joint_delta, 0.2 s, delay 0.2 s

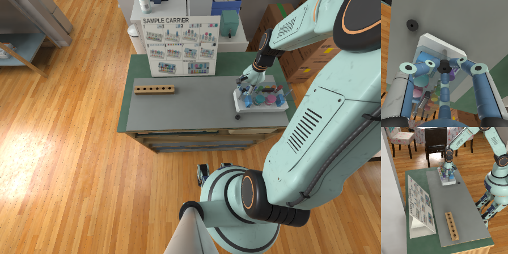R joints 12 20 110 2 42 -9, 434 -94 946, 0 -1 -100, 100 -7 0, 20, tips 0 -18 146, 16 9 146, -15 10 146. Torso joints 270. Base. Camera 29 207 1493, 36 -2 -93, -4 -100 0

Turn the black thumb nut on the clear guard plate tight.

R499499500502502991501t500530481i465479470m533480472 B500500500
